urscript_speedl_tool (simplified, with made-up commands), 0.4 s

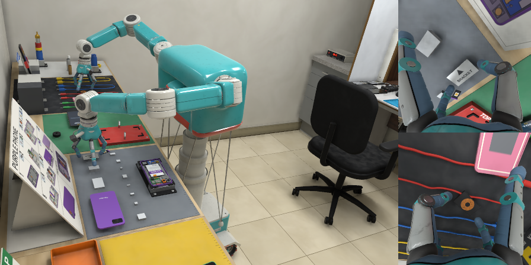R -549 703 1766, -1 100 -8, -100 0 10, 62, tips 0 -38 123, 92 0 112, 0 38 123, -92 0 112. L -340 715 1118, 0 100 0, -91 0 -42, 64, tips 0 39 123, 96 0 108, 0 -38 123, -96 0 108. Base. Camera 740, 5 46 89, 99 -11 0

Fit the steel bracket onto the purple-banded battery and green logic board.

right: speedl(in_tool([0.000, 0.000, 0.000, 0.00, 0.00, 0.00]), a=5)
right: rq_move(129)
right: set_thumb([0.000, 0.000, 0.000])
right: set_index([0.000, 0.000, 0.000])
right: set_middle([0.000, 0.000, 0.000])
right: set_ring([0.000, 0.000, 0.000])
left: speedl(in_tool([-0.001, -0.001, 0.001, 0.00, 0.00, 0.00]), a=5)
left: rq_move(142)
left: set_thumb([0.000, -0.013, 0.000])
left: set_index([0.000, 0.000, 0.000])
left: set_middle([0.000, 0.013, -0.001])
left: set_ring([0.000, 0.000, 0.000])
set_base([0.000, 0.000, 0.000])
